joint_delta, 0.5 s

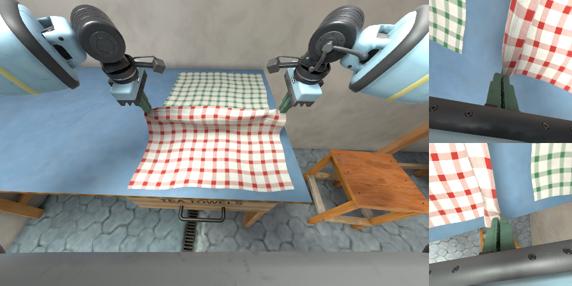R joints 128 43 -84 98 -96 90 -35, 587 -221 921, 23 1 -97, 97 -1 23, 3. L joints 134 41 -93 97 87 -86 -35, 592 216 921, 24 1 -97, -97 0 -24, 2. Torso joints 314. Base. Head 0 52. Camera 218 0 1208, 62 0 -78, 0 -100 0

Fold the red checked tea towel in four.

R500500500500499501501503 L500500499500499499500502 B490501500 E499499
